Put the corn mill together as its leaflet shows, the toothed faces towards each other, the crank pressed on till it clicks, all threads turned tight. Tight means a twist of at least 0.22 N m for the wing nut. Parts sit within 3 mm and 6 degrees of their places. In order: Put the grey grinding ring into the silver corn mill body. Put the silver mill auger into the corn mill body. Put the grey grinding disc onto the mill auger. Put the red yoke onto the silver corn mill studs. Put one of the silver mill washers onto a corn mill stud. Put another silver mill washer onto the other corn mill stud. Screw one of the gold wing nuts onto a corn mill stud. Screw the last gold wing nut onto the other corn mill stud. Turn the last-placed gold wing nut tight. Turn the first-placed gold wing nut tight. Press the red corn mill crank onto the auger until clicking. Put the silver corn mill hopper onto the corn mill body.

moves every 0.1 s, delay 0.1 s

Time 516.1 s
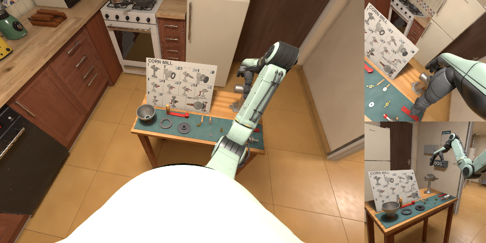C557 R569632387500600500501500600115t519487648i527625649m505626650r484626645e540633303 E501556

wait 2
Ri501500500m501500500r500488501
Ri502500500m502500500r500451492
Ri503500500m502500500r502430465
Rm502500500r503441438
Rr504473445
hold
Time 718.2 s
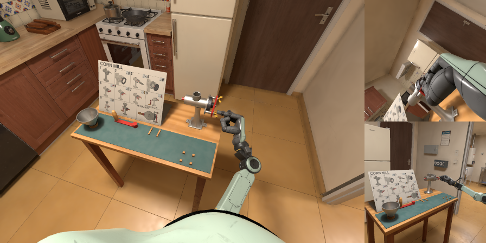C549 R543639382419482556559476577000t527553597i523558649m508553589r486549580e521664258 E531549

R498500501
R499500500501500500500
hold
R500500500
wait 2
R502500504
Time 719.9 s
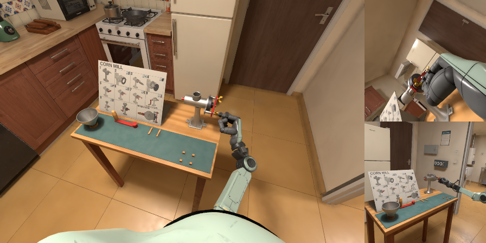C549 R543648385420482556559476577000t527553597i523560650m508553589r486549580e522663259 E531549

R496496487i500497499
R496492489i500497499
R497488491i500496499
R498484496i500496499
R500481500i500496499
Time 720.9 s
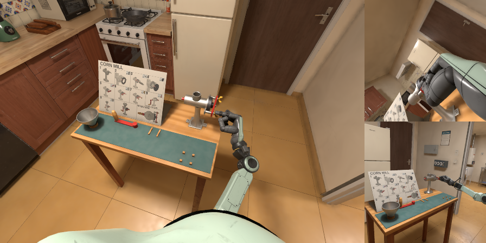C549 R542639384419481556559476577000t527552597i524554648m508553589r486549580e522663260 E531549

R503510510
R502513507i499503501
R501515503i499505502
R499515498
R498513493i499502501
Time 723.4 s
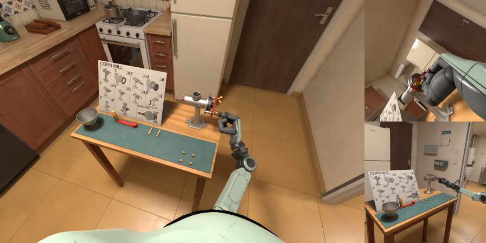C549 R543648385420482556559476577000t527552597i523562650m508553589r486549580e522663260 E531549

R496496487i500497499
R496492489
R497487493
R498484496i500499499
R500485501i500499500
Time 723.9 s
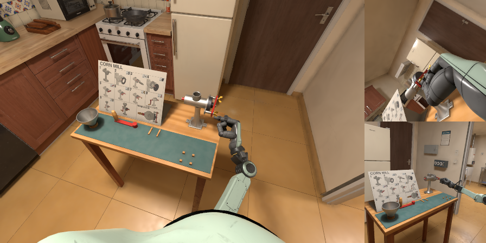C549 R541644380420482557559476577000t527552597i523557649m508553589r486549580e519665255 E531549

R502487506t500501500
R504491511i499502501
R504496513
R504501514i499505501
R504506513i499504501
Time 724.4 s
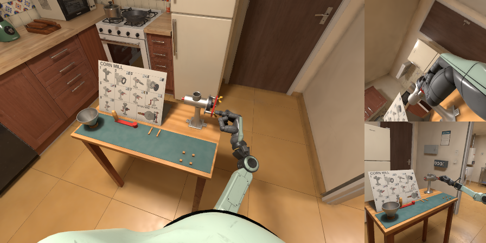C549 R542639384419481556559476577000t527553597i523556648m508553589r486549580e522663260 E531549

R504510509
R502513506i499504501
R500514502i499505501
R499514497
R498513492i499504501
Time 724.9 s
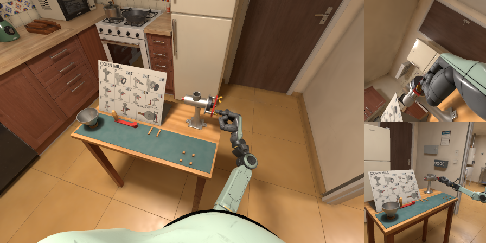C549 R543645387419481556559476577000t527552597i523558649m508553589r486549580e523663262 E531549

R497509489i499504501
R495503487
R495498486
R496494488
R496489491i500499500
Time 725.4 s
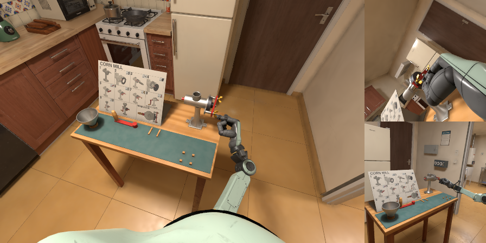C549 R541647381420482557560476577000t527553597i522561650m508553589r486549580e520664256 E531549

R498485495
R499480498i500497499
R500479503
R502486508i499500500
R503494511i499503501
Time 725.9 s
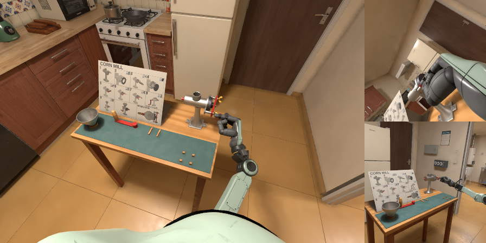C549 R541640381419482556559476577000t527553597i524555648m508553589r486549580e520664257 E531549

R503498511
R502499507i499506502
hold
hold
Ri499506502
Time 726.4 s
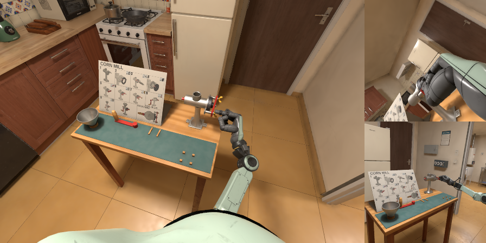C549 R542639384419481556559476577000t527552597i524554648m508553589r486549580e521664259 E531549

R501501503498500501500
R501501504495500502500i498507502
R501502505491500503500i498509503
R501504505488500503500
R502505505487501503500
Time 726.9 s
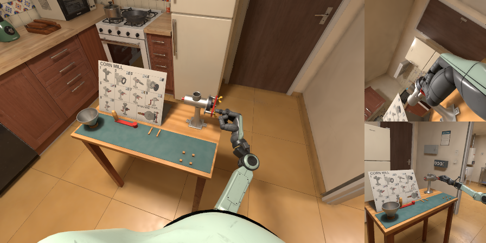C549 R542639385420484557559485579000t527553597i523556649m508553589r486549580e521664259 E531549

R502506505487501504500
R501507505487500504500
R501508505487500504500
R501509504487500504500i498508502
R501511503487500504500
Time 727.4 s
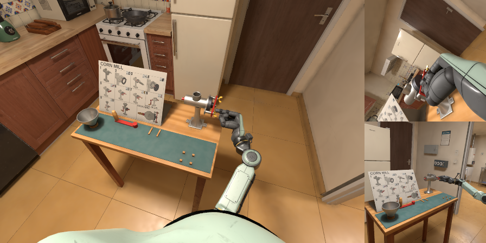C549 R543640387421492560560508580000t527553597i523555648m508553589r486549580e521664259 E531549

R501512502486500504500i498509503
R500513501486500504500
R500514500486500503500i498510503
R500514499487500503500
R500514499489500503500
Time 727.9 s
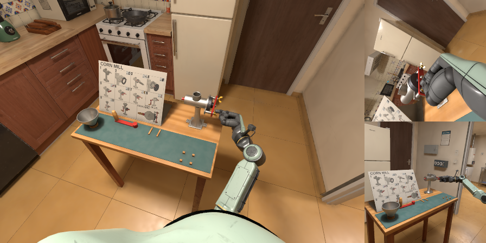C549 R543642387421500562559530575000t527553597i524556648m508553589r486549580e523663261 E531549

R500515499491500502500i498508502
R499515499493500502500
Ri498508502
R500514498497499500500i498509503
Ri497510503
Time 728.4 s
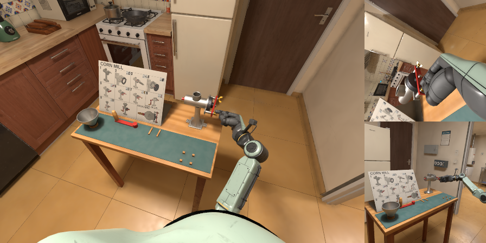C549 R543643387422503562558539572000t527553597i524556648m508553589r486549580e523663262 E531549

Ri497510503
R500513499i498508502
R500508500i497510503
R501503501499500500500
R503498502
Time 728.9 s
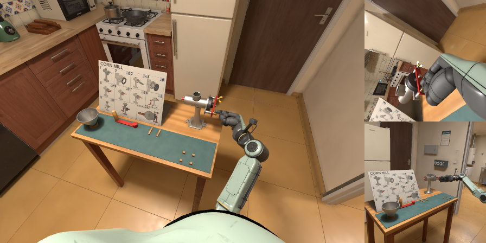C549 R543642387421504561558539572000t527553597i523557648m508553589r486549580e524663262 E531549

R508495502501500500500i498508502
R518496499502500499500i499503500
R524500499504500499500i500496499
R518504508510499497500i501491498
R511506518514499495500
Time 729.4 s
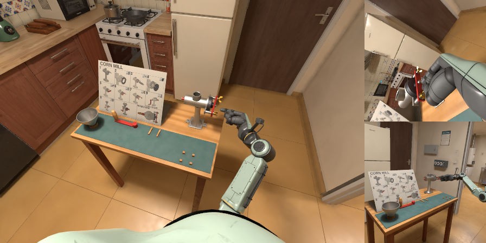C549 R551641387421501561558534574000t527553597i522563651m508553589r486549580e528661265 E531549

R508507523516500495500i501496499
R507508523516501495500
R507507522516501495500
R507507521515501496500
R507507521515501496500
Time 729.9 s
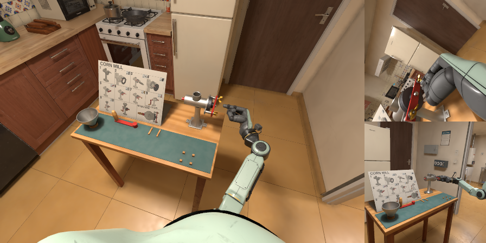C549 R555644399420491559559504580000t527553597i523558649m508553589r486549580e532657273 E531549

R506507521515501495500
R506506519513501495500
R505505517511501496500
R499503514509501497500
R489502511505501498500
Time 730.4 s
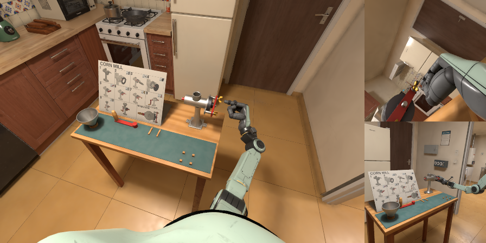C549 R558647410420482557559479578000t527553597i523558649m508553589r486549580e539648287 E531549

R484501508
R486500505500500500500
R492500502
hold
hold
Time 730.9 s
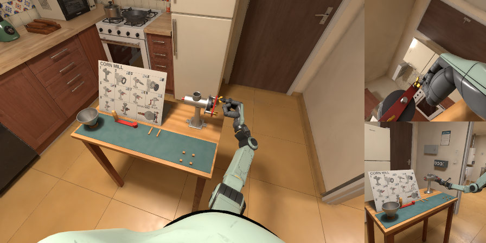C549 R552647413420481556559476577000t527553597i523558649m508553589r486549580e537649288 E531549

hold
R498502496
R497504492
R496502489
R496497488
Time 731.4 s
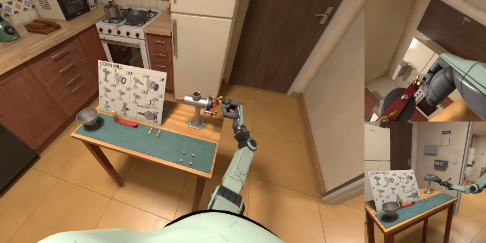C549 R551648411420482557559476577000t527553597i523558649m508553589r486549580e535651284 E531549

R496494489
R497490491
R498485494i500497499
R499482498
R501485503
